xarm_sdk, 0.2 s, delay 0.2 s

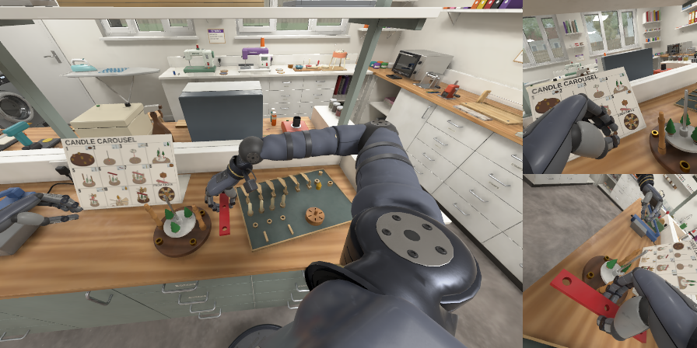R 454 -193 170, 0 -1 -100, 53 85 -1, 25, tips 16 26 125, 24 66 125, 6 66 125, -10 43 56, -22 42 51. L 685 152 212, -9 -62 -78, -69 60 -40, 5, tips 15 -37 125, 21 -57 126, 4 -57 126, -12 -57 122, -28 -60 109. Base. Head -41 43. Camera 112 -55 636, 55 -48 -68, -66 -75 0
right.set_servo_cartesian([453.9, -193.5, 170.2, -179.4, 0.3, 148.2])
right.set_gripper_position(221)
right.move_thumb(15.7, 25.9, 124.7)
right.move_index(23.8, 65.6, 125.4)
right.move_middle(6.4, 65.9, 125.2)
right.move_ring(-10.1, 43.2, 55.5)
right.move_little(-21.9, 41.7, 50.9)
left.set_servo_cartesian([684.7, 152.4, 211.8, -152.6, -29.0, -145.4])
left.set_gripper_position(42)
left.move_thumb(15.0, -37.1, 124.5)
left.move_index(21.0, -56.6, 125.5)
left.move_middle(4.1, -57.0, 125.6)
left.move_ring(-12.5, -57.5, 121.9)
left.move_little(-27.8, -59.8, 109.3)
base.move(0.0, 0.0, 0.0)
head.move(-41.4, 43.0)

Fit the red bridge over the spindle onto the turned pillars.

right.set_servo_cartesian([477.3, -169.3, 188.2, -179.4, 0.3, 130.6])
right.set_gripper_position(88)
right.move_thumb(16.7, 43.9, 119.7)
right.move_index(22.5, 56.8, 122.9)
right.move_middle(6.0, 58.5, 122.2)
right.move_ring(-10.2, 43.5, 55.3)
right.move_little(-21.4, 41.3, 51.4)
left.set_servo_cartesian([684.8, 152.5, 211.6, -152.6, -29.0, -145.4])
left.set_gripper_position(46)
left.move_thumb(14.7, -36.3, 125.1)
left.move_index(21.0, -56.8, 125.6)
left.move_middle(4.1, -57.1, 125.6)
left.move_ring(-12.5, -57.4, 121.9)
left.move_little(-27.8, -59.0, 109.3)
head.move(-41.3, 43.0)
